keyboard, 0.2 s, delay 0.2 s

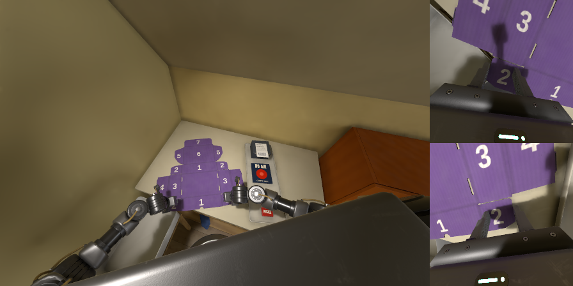R 90 858 277, -12 96 26, 99 10 11, 51. L -250 857 245, 2 96 29, 97 -10 24, 51. Base. Camera 875, 0 78 63, 100 0 0

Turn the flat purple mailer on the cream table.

R> d9 w3 q4 x1 L> d15 s20 q1 x1
